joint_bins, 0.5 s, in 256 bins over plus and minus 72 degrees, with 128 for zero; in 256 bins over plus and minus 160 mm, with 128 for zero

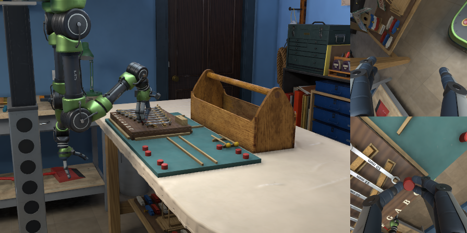R joints -17 -6 131 17 -92 156, 407 -91 1057, -4 -4 -100, -68 -73 6, 15, tips 0 -18 145, 12 15 146, -12 14 146. L joints 87 -5 59 -3 -71 -63, 161 451 664, 54 2 -84, -74 -47 -49, 126, tips 0 75 145, 12 -74 147, -12 -74 147. Torso joints 753. Base. Camera -150 -1919 1528, 35 91 -23, 93 -36 0

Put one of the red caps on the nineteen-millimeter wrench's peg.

110 154 100 124 132 134 2 128 128 128 128 128 128 128 128 128 128 128 128 128 128 128 255 128 128 128 128 128 128 128 128 128 128 128 128 128
